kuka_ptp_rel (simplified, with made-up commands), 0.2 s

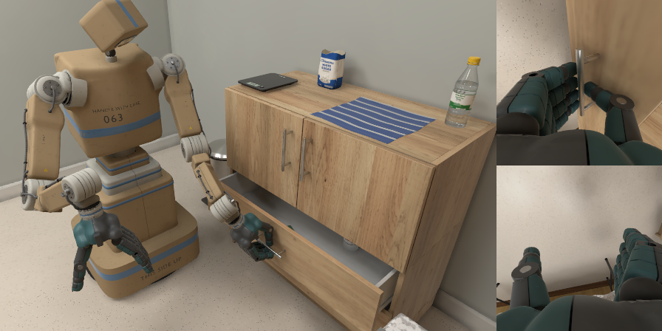R joints 43 28 95 30 -110 -59, 645 -302 258, 20 3 -98, 25 96 8, 156, tips 0 -96 181, 43 93 184, 14 93 184, -14 93 184, -43 93 184. L joints 55 -2 42 -34 -81 -73, 696 236 71, 19 55 -81, 3 82 57, 7, tips 0 21 181, 43 -12 183, 14 -12 183, -14 -12 183, -43 -12 183. Torso joints 194. Camera 1461 -491 1013, -67 56 -49, 65 76 0

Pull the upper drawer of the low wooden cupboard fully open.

L: GRIP(16.4)
L: SET_thumb({thumb_x 0.0, thumb_y 4.2, thumb_z 0.2})
L: SET_index({index_x 0.0, index_y -5.8, index_z 0.0})
L: SET_middle({middle_x 0.0, middle_y -5.8, middle_z 0.0})
L: SET_ring({ring_x 0.0, ring_y -5.8, ring_z 0.0})
L: SET_little({little_x 0.0, little_y -6.8, little_z 0.0})
